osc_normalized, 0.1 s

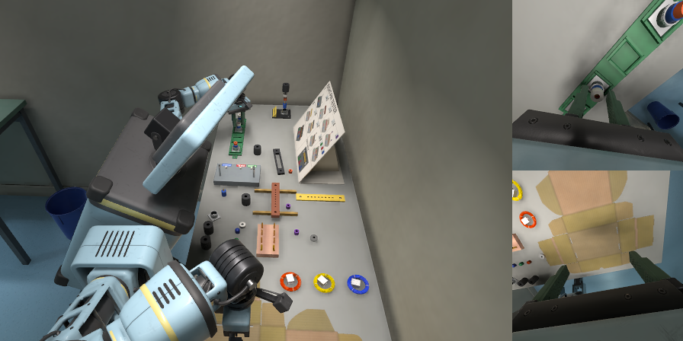R 340 -364 278, 0 0 -100, 0 -100 0, 110. L 244 737 56, 0 1 -100, -88 -47 0, 34. Base. Camera 388 -695 983, -3 76 -65, 100 4 0

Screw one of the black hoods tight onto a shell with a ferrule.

[0.000, 0.000, 0.000, 0.000, 0.000, 0.000, -1.00, 0.010, -0.021, 0.038, 0.000, 0.000, 0.050, 0.10, 0.000, 0.000, 0.000]
